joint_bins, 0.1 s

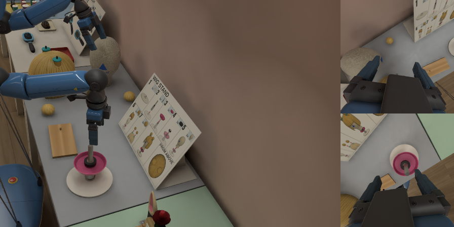R joints 10 8 96 3 -103 5, 489 -278 978, 4 4 -100, -25 -97 -5, 94. L joints 3 1 121 8 -96 -28, 512 204 1084, 44 -12 -89, -45 -89 -10, 94. Torso joints 845. Base. Camera 424 -1248 1826, 25 76 -60, 97 -20 15

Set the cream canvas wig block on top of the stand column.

127 129 126 130 129 89 254 128 128 128 128 128 128 255 128 128 128 128
